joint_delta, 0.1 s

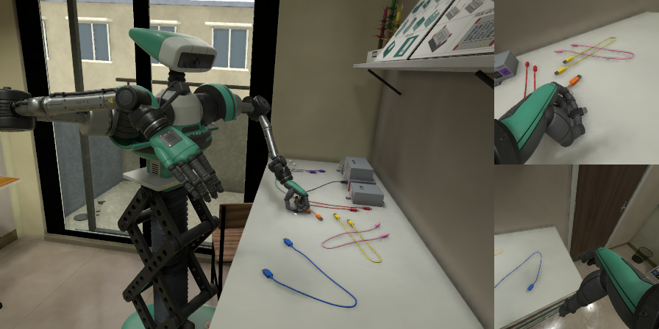R joints 68 106 -51 127 94 -54 57, 416 -336 321, 15 44 -88, 94 -34 -1, 96, tips 15 -12 123, 21 106 124, 4 106 125, -13 107 122, -28 104 102. L joints 33 89 -75 123 5 -27 116, 383 297 -1, 14 -40 -91, -95 -32 -1, 4, tips 18 -33 106, 19 -60 108, 6 -44 65, -10 -41 58, -21 -41 52. Torso joints 342. Base. Camera 851 -860 568, -50 81 -29, 84 54 5

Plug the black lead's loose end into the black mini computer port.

R500502499500501501499500 L503517504521515497493496t499498499i500504499m500500501r500499501l500500501 B500500500
